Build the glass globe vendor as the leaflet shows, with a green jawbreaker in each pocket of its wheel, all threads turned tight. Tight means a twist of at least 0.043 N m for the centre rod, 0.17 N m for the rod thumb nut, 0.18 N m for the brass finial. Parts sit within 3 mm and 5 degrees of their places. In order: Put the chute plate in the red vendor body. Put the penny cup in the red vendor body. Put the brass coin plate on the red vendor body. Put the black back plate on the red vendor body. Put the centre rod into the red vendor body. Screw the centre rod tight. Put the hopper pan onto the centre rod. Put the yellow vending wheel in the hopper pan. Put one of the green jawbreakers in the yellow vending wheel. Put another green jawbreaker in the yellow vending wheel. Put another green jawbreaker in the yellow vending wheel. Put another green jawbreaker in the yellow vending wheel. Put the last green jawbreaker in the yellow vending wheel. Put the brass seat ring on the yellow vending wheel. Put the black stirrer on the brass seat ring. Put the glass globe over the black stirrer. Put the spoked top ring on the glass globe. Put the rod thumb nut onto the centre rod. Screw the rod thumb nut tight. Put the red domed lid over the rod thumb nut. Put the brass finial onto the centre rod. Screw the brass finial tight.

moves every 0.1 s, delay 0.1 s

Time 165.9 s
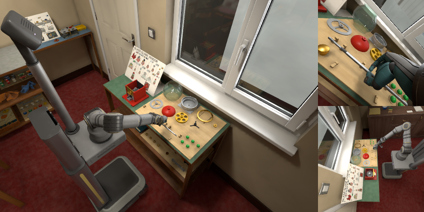C547 R507762441497600507573498569000t515530591i516545592m506538554e448668373

R504520487e505512496
R503515491e504507498
R502510495e504504500
R501507497e503502501
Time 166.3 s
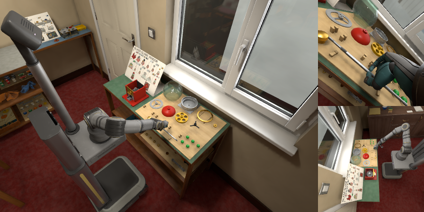C547 R508768437497600506573498568000t515530591i516545592m506538554e450672372

Re502500502
hold
hold
hold
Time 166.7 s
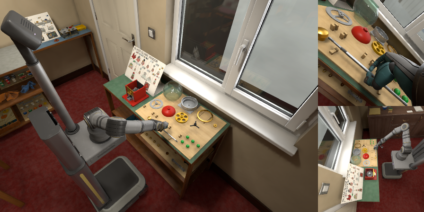C547 R508769437497600506573498568000t515530591i516545592m506538554e450672372

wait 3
R500501501
R501504501501500501500
R501508501
R501512501502500501500
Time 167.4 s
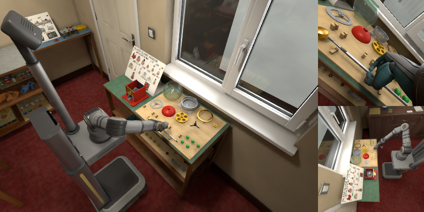C547 R508770437496600507573498568000t515530591i516545592m506538554e451673372

R501514501501499501500
R500515501501499501500
R500514500e505513497
R500511500501500501500e503512496
